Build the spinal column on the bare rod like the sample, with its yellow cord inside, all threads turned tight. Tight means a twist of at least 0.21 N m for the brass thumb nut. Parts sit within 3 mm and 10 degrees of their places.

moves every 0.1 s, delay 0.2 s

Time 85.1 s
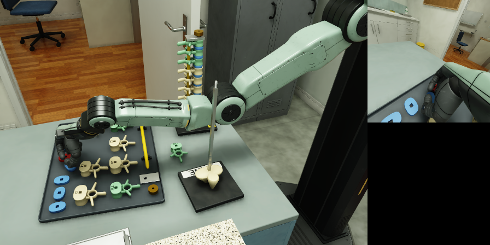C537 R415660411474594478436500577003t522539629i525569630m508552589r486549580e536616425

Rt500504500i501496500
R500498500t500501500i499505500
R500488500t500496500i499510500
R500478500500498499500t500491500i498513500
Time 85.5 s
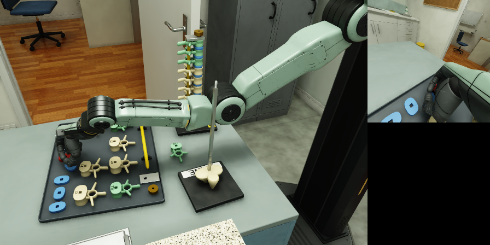C537 R415660411474594478436500577000t522543629i525565631m508552589r486549580e536616425

R500482500502492498500t500489500i499512500
R499493501504485497500t500489500i499510500
R498499501505482496500
R498500501505482496500
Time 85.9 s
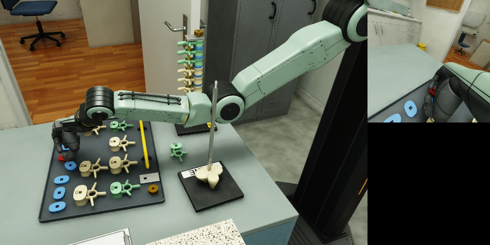C537 R415654411476595478432500573009t522536629i524577631m508553590r486549580e535615426

R499500500505483496500
R500500500505483497500
R500501500505482497500
R499502501505482497500
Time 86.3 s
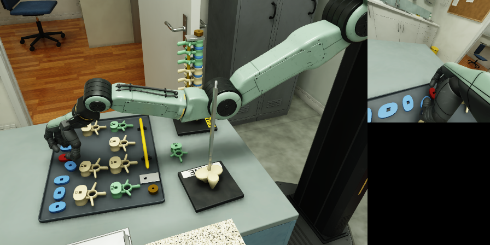C537 R415654412488598481414500552019t522529629i523583631m508553590r486549580e533613429

R499502501505482498500
R500501500506482499500
R500501500506483499500
R500502500506483499500
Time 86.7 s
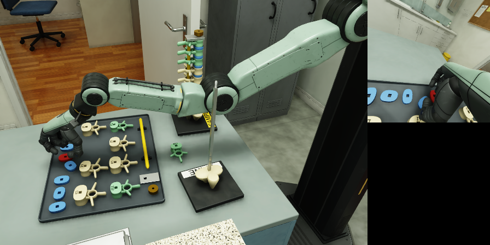C537 R415655412497599488403500526020t522529629i523583631m508553590r486549580e531611431

R500503500506482500500
R501502500506482500500
R501501500506483501500
R501502500506483501500
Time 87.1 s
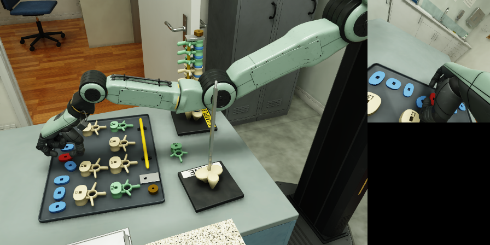C537 R415656412500600497400500498020t522529629i523583631m508553590r486549580e530609433

R501503500506482501500
R500502500505482502500
R501503500505482502500
R502503500505483503500
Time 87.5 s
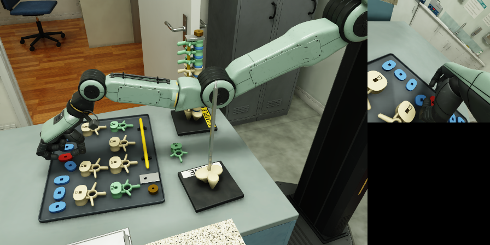C537 R416657413498600507404500471020t522529629i523583631m508553590r486549580e529608434

R502503500505483503500
R502503501505482503500
R501502501505483504500
R502503501504484504500
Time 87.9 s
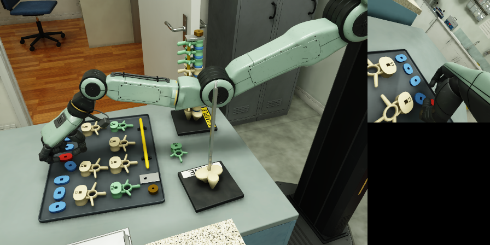C537 R416658413491599514416500446020t522529629i523583631m508553590r486549580e529608436

R501502501503488503500
R501501501502492501500
R501501500501496500500
hold
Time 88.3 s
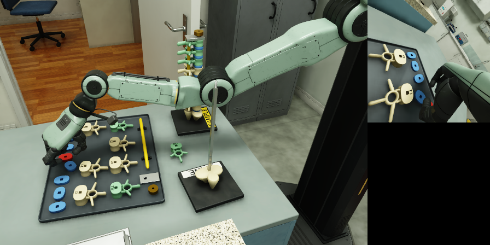C537 R416659414481597517431500428020t522529629i523583631m508553590r486549580e529609438

hold
hold
R498500500498503500500t500497500i499504500
R497501500496507501500t500495500i499505500
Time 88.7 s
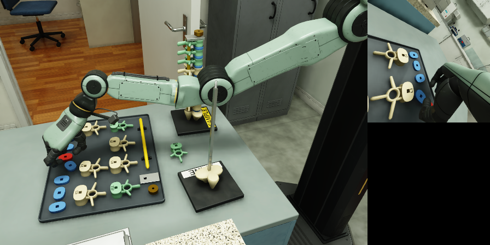C537 R416659414481597517434500425020t522529629i523583631m508553590r486549580e529609438

R496502500495509501500
R496503500495510500500
R496503501496511500500
R495504500496510501500
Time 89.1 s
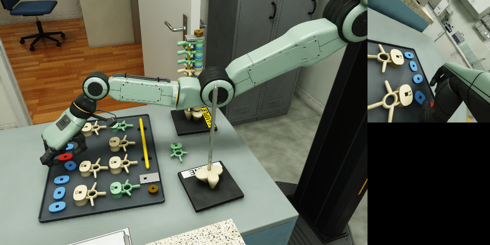C537 R415660414482597514426495433026t522525629i522588631m508553590r486549580e530610438

R495503500495510501500
R496502501495510501500
R496503500495510501500
R495503500495510501500
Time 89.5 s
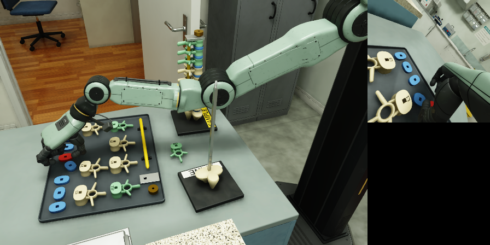C537 R413661414483598509416491446027t522524629i522588631m508553590r486549580e530611438

R496503501495510500500
R496503501495511500500
R496503500496511501500
R496503500496510501500
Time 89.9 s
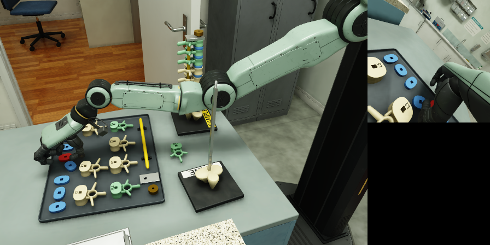C537 R411663414484599503408486464027t522524629i522588631m508553590r486549580e531613437

R496503501495510501500
R495503501495510501500
R496505500497508500500
R498506500498505500500
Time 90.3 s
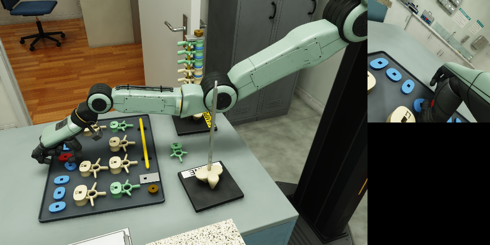C537 R409664414483599499404483478027t522524629i522588631m508553590r486549580e532613436

R502508503499503501500
R505506506
R508503511500500500500
R511503516
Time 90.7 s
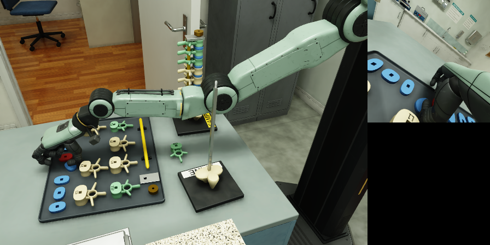C537 R409667414482598497403482486026t522525628i522588631m508553590r486549580e532614436

R512503519
R512503519t499498501
R512503518
R512503518
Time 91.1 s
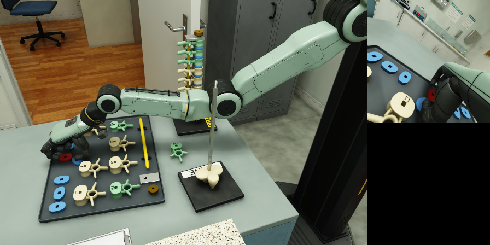C537 R413667421482598497403482486026t523526628i522588631m508553590r486549580e537621439

R513503518t499497502
R513503518
R512503519
R512502518
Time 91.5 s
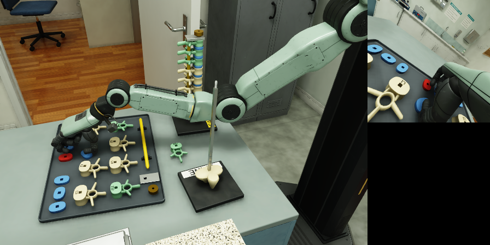C537 R419666430482598497403482486026t522525629i522588631m508553590r486549580e543629444

R509496513t500497501
R506490508500501500500
R504488504498505500500t500499500
R505492503495510499500t500501499
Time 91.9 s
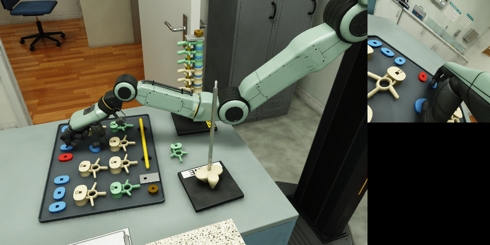C537 R423664435482598497403482486029t522522630i522588631m508553590r486549580e546632447

R506497502494513499500t500502499
R507499502494514499500
R507499502494514499500
R506499503494513499500
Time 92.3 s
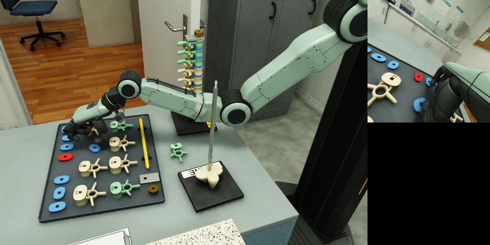C537 R426662436482598492402483506027t522524629i522588631m508553590r486549580e549635446

R506500503495513499500
R506500502495514499500
R507500502494514499500
R507499502494514499500
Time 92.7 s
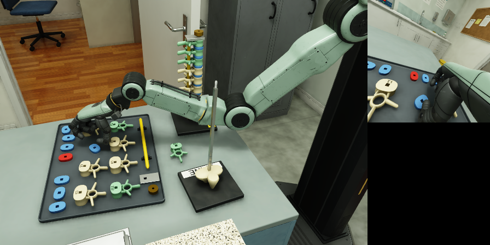C537 R428662437481597487405486528027t522524629i522588631m508553590r486549580e551637444

R506499502494514499500
R506500502494513499500
R507500503494513499500
R507500503495514499500
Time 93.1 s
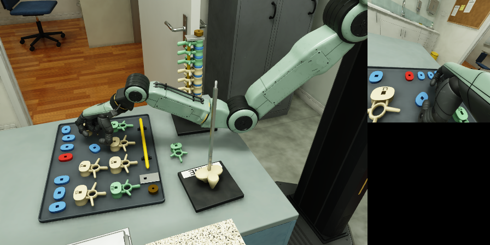C537 R431662438479596482412490547027t522524629i522588631m508553590r486549580e552638443

R507499502495514499500
R506499501494513499500
R505500502495510499500
R504501502497507499500
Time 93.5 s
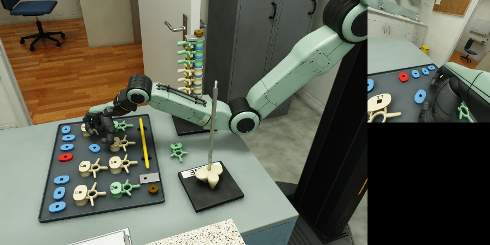C537 R434661439476595478424496565027t522524629i522588631m508553590r486549580e554639442

R502500501499504499500
hold
hold
hold
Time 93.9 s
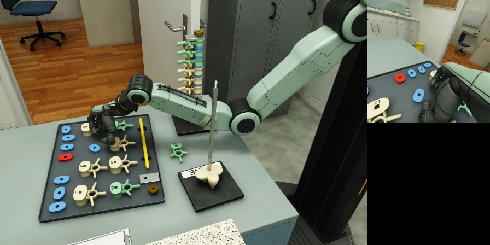C537 R435661439475594477431500572027t522524629i522588631m508553590r486549580e554639441

R494506493500499500500t500498500i500502500
R488511488
R488515489500499500500
R492516492500499500500
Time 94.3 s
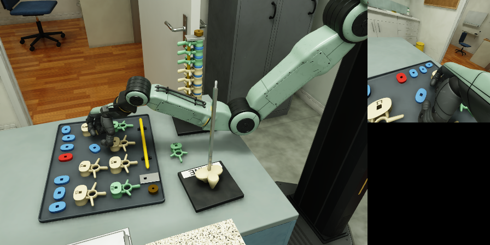C537 R433663438475594476430500572028t522523629i522589631m508553590r486549580e553639441

R497514497
R500510500
hold
hold
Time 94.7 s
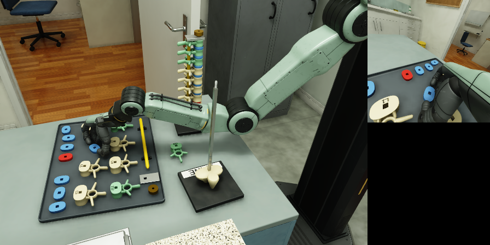C537 R430670435476594476430500571030t522522629i522590631m508553590r486549580e552637439

R500502500
hold
Rt500502500i500498500
R500501500t500505500i500495500
R500499500
Rt500504500i500495500
Rt500501500i500499500
Ri500498499m500500499r500500499
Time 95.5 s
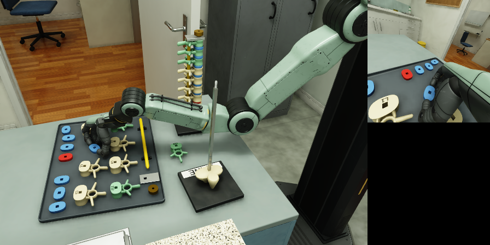C537 R430670435476594476430500571024t522526629i522586630m508553590r486549580e552637439

Rt500502499i500497499m500500496r500500496
hold
Rt501504499i501496499m500500496r500500496
Rm500500496r500500497
